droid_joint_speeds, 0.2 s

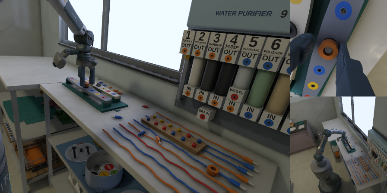R joints -46 38 90 0 52 -67, 452 434 912, 0 0 -100, -92 -39 0, 45. Torso joints 134. Base. Camera 292 -493 1197, 50 80 -33, 87 -48 15

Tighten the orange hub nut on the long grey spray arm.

[0.07, -0.02, 0.02, 0.04, -0.02, -1.79, 0.50, 0.000, 0.000, 0.000, 0.00]
